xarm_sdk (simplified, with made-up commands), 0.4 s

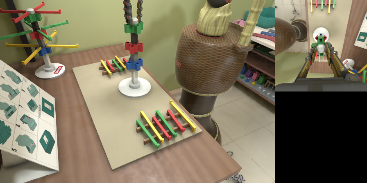R 495 102 383, 0 0 -100, 96 26 0, 33. Base. Camera 685 897 634, -20 -76 -62, -97 25 0
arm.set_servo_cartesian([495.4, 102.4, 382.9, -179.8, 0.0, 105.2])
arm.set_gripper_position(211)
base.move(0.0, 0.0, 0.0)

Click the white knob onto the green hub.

arm.set_servo_cartesian([492.2, 101.8, 361.2, -179.5, 0.0, 105.2])
arm.set_gripper_position(0)
